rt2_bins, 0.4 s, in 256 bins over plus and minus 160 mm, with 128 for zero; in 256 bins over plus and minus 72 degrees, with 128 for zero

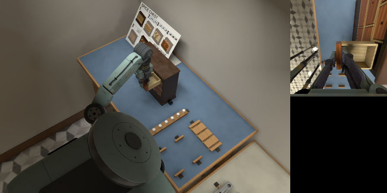R 493 417 227, 0 0 -100, 100 1 0, 12. Base. Camera -3 -302 1339, 33 47 -82, 82 -58 0

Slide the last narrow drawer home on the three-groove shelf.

0 140 128 128 128 127 128 255 128 128 128
